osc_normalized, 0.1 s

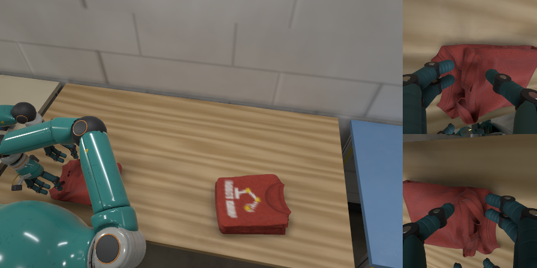R 292 156 72, 4 -33 -94, -11 94 -33, 42, tips 0 -30 145, 12 29 147, -12 29 146. L 429 170 74, 4 -33 -94, 11 -94 33, 42, tips 0 30 146, 12 -29 147, -12 -29 147. Base. Camera -154 -503 1049, 63 17 -76, 25 -97 -1

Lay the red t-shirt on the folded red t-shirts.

[0.002, -0.017, 0.033, 0.049, 0.003, 0.000, 0.33, 0.000, 0.000, 0.000, 0.000, 0.000, 0.000, 0.000, 0.000, 0.000, 0.004, -0.014, 0.030, 0.047, 0.007, 0.000, 0.33, 0.000, 0.000, 0.000, 0.000, 0.000, 0.000, 0.000, 0.000, 0.000, 0.000, 0.000, 0.000]
